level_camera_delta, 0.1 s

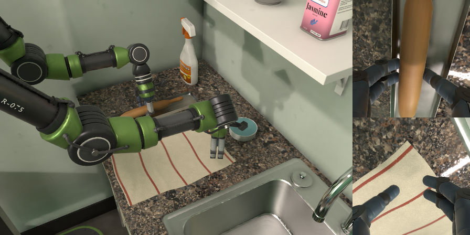R 109 778 700, 0 100 0, -10 0 -99, 34, tips 0 -26 146, 12 25 147, -12 25 147. L -142 810 942, -10 98 19, 43 21 -87, 27, tips 0 22 144, 12 -22 146, -12 -23 146. Camera 837, -2 67 74, 100 3 0

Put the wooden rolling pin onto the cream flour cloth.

R500500500500500500499t500500500i500500500m500500500 L503477493498500498485t500486495i500512496m500512496
